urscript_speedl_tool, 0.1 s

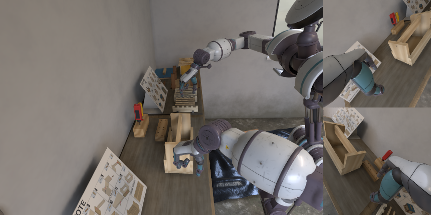R 120 623 1273, 1 100 0, -94 1 -33, 41, tips 22 16 153, 22 100 155, 8 55 93. L 47 629 603, 1 100 -1, 84 -1 -54, 41, tips 21 -16 153, 21 -101 155, 9 -55 93. Base. Camera 1704, -5 49 87, 100 9 0

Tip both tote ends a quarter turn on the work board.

speedl(in_tool([0.007, -0.014, 0.007, 0.00, 0.00, 0.00]), a=5) # right
rq_move(168) # right
set_thumb([0.000, 0.000, 0.000]) # right
set_index([0.000, 0.000, 0.000]) # right
set_middle([0.000, 0.000, 0.000]) # right
speedl(in_tool([0.009, 0.005, 0.007, 0.00, 0.00, 0.00]), a=5) # left
rq_move(167) # left
set_thumb([0.000, 0.000, 0.000]) # left
set_index([0.000, 0.000, 0.000]) # left
set_middle([0.000, 0.000, 0.000]) # left
set_base([0.000, 0.000, 0.00])
